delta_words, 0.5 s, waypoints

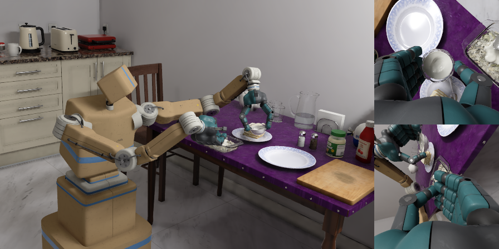R 165 636 1799, 47 42 78, -6 89 -45, 0, tips 0 -11 178, 43 4 182, 14 4 182, -14 4 182, -43 4 182. L 398 642 1979, 17 89 -42, -98 20 3, 77, tips 0 57 180, 43 -46 184, 14 -46 184, -14 -46 184, -43 -46 184. Camera 765, 2 32 95, 100 -6 0

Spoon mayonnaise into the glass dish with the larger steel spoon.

R right 7 down 32 away 7 tipaway 4 ccw 9 tipright 15t500517492i500492496m500492496r500484491l500492496 L up 1 close 15t500470496i500513498m500514498r500514498l500513498
